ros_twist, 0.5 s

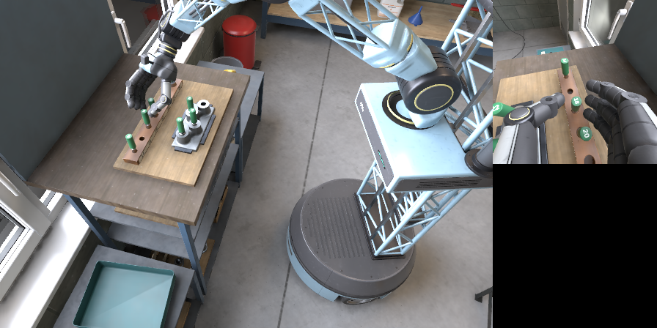R 856 -143 978, 44 61 -66, 81 -58 0, 36, tips 0 -31 176, 30 28 178, 0 29 178, -30 28 178. Base. Camera 591 679 1771, -5 -59 -81, -100 6 2

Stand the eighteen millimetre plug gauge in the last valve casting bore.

twist: {linear: {x: 0.001, y: 0.000, z: -0.042}, angular: {x: 0.00, y: 0.00, z: 0.00}}
gripper: {position: 0.037}
thumb: {thumb_x: 0.000, thumb_y: 0.000, thumb_z: 0.000}
index: {index_x: 0.000, index_y: 0.000, index_z: 0.000}
middle: {middle_x: 0.000, middle_y: 0.000, middle_z: 0.000}
ring: {ring_x: 0.000, ring_y: 0.000, ring_z: 0.000}
cmd_vel: {linear: {x: 0.000, y: 0.000}, angular: {z: 0.000}}
